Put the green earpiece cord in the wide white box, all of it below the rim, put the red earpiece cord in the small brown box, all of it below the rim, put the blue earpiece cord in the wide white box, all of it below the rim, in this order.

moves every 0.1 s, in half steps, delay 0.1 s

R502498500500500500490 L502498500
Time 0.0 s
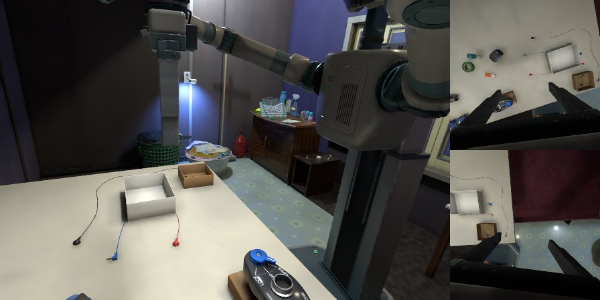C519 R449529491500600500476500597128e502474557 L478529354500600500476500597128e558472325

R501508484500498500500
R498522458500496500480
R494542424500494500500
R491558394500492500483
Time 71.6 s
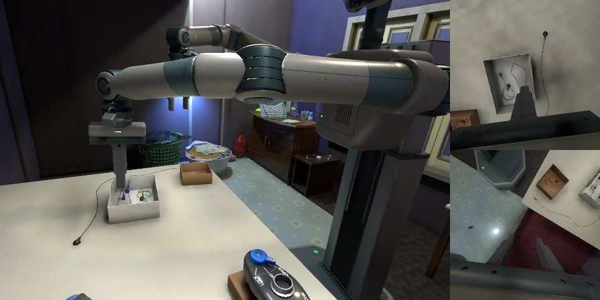C519 R456546501500600500432500427060e509468567 L434583402495600500406496467000e519504379

L505526490500500502500
L509518484
L509512482
L509510484
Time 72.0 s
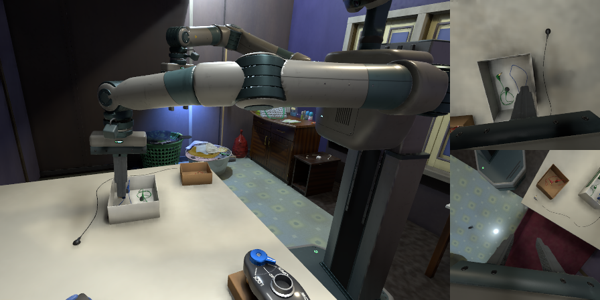C519 R456546501500600500431500427060e509469567 L434589401495600500406495467000e519507378

L507508490
hold
hold
hold
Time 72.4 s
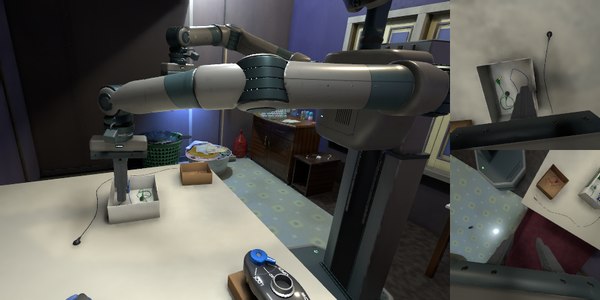C519 R456546501500600500432500427060e509469567 L435591399494600500406495467000e520507376

hold
L504470498
L504438498500500500510
L508400494500500500507
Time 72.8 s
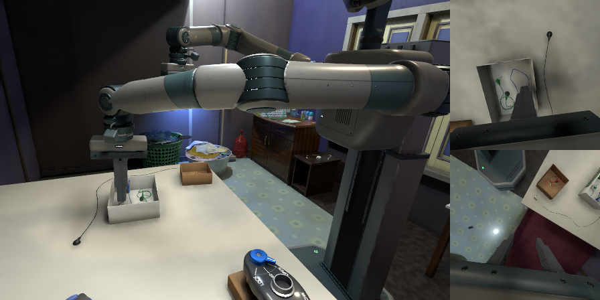C519 R456546501500600500432500427060e509469567 L435590399494600500406495467000e520507376

L517380487500500498526e509428488
L540378466e522416451
L563390447500500494540
L583406430500500492526
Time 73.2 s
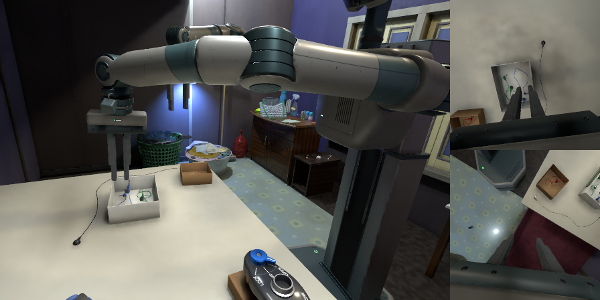C519 R456545501500600500432500427060e509468567 L436574398494600500406495467018e522494371

L584414428502500492526
L573430436502500492500
L558448451
L537470472
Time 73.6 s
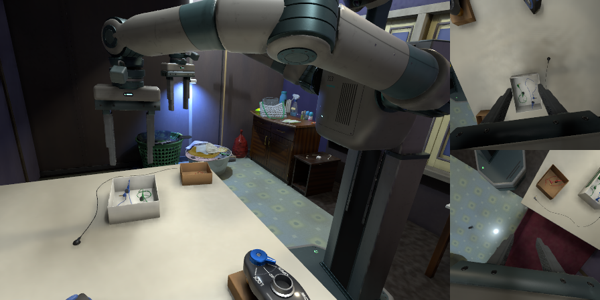C519 R456545501500600500432500427060e509469567 L450556385498600500406498467070e531482354

hold
hold
hold
hold
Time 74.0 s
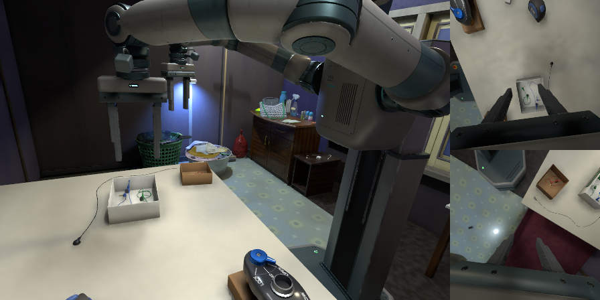C519 R456546501500600500431500427060e509469567 L454553382500600500405500467070e534480350

hold
hold
hold
hold
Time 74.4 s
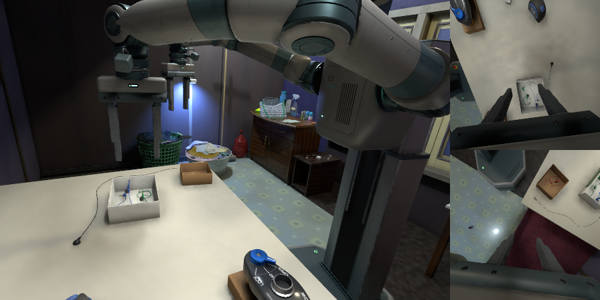C519 R456546501500600500432500427060e509469567 L454553382500600500406500467070e534480350

L502498498
hold
hold
hold
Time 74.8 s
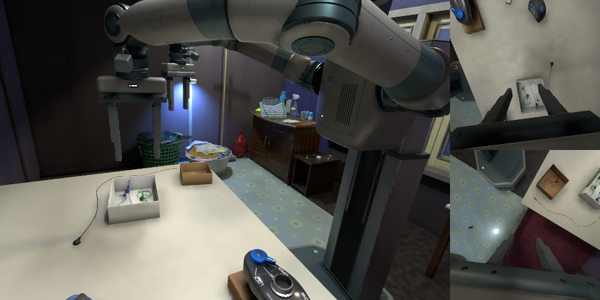C519 R456546501500600500432500427060e509469567 L454553382500600500406500467070e534480350

done
